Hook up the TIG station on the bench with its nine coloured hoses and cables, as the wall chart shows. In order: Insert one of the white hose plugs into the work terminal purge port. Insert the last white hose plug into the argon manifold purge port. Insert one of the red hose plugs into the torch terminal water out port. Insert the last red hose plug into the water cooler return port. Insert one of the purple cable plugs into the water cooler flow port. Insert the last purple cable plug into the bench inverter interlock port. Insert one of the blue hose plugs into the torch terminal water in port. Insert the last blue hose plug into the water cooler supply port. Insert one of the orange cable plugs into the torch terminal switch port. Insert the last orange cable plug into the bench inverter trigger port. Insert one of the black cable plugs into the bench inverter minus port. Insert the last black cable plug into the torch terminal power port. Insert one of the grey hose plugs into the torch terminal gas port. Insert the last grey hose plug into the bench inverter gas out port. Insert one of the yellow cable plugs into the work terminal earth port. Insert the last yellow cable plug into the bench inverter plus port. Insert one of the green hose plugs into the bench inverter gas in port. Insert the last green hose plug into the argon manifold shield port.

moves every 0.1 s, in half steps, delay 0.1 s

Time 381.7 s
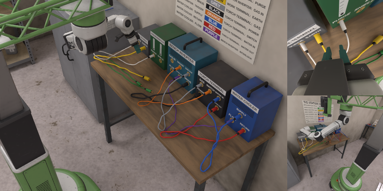C543 R485795667533594509524501403028e403732610

R530500402497554499500
R532500402498554501500
R532502402499554498500
R528502403499554498500
R527506410499552498500e509502505
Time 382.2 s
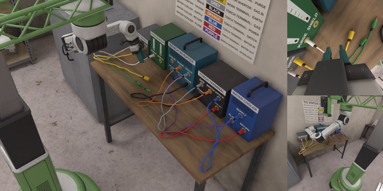C543 R492795641534594492476500403028e400734607

R526516418498550501500
R521524431498544501500
R514528449499534498500
R508524470499522498500
hold
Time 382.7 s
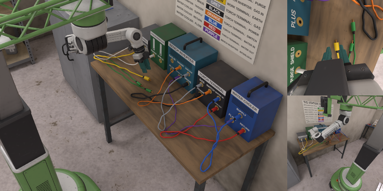C543 R498800624529593479441500419028e403736607

hold
hold
R495526504500500500504
R493552508
R494554507
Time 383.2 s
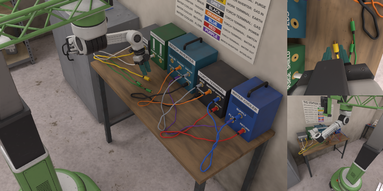C543 R497805623528593478439500421028e404738607

R498542505
R498534501500500500504
R498528501501500502497
R500516500
hold
